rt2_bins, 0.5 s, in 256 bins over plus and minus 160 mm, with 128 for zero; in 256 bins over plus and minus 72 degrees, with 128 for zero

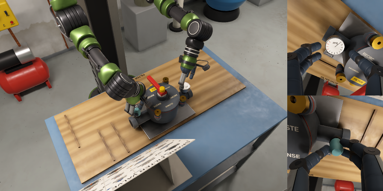R 585 -125 131, -1 -1 -100, 30 -95 1, 18, tips 0 -17 144, 12 17 146, -12 17 146. L 587 128 162, 0 0 -100, 47 -88 0, 56, tips 0 37 146, 12 -36 147, -12 -36 146. Base. Camera 1060 -338 903, -54 28 -79, 52 86 -5

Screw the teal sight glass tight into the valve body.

0 129 127 128 128 128 66 251 128 128 128 128 128 128 128 128 128 128 128 128 128 128 128 142 128 128 128 128 128 128 128 128 128 128 128 128
